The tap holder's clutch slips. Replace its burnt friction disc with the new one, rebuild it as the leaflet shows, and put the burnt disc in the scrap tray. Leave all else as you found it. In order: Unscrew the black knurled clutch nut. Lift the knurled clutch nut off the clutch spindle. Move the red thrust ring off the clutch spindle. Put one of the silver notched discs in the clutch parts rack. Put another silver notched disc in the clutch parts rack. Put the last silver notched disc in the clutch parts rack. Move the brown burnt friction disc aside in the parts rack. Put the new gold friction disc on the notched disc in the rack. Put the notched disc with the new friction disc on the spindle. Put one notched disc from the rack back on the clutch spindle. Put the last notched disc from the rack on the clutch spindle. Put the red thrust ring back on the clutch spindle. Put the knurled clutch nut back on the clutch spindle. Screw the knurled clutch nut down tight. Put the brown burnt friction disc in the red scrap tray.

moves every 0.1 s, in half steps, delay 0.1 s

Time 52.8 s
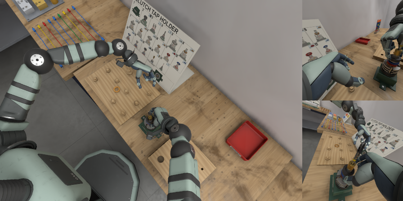C568 R497679303454589503507500600025t512515605i513566605m505538553r492536546e513606212 L491677344511571430401501486032t513491605i513430605m505463562r491466556e397629343

R493498496502602500500m500499506r500498507e463458517
R493498496502590500500m500500505e449450555
R493498497500584500500m500500504r500500504e444454585
R489500498500582500500m500500503e435464608
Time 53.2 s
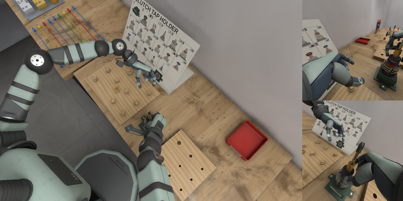C568 R497679302471588537578500562024t512514605i513564605m505536560r492534554e502594217 L491677344511571430401501486032t513491605i513430605m505463562r491466556e397630343

R490502500500582500500e410464624
R488502501500588500500e381468631
R488502501500600500500e368488630
R488502501500608500500e372512619
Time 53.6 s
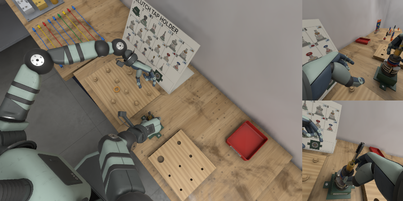C568 R496678302499588547600499504024t512514605i513564605m505536562r492534555e480588242 L491677344511571430401501486032t513491605i513430605m505463562r491466556e397630343

R488504501500608500500e394532601
R490504500500594500500e421540582
R492504502500572502500e457542563
R496500501500546502500e489536542
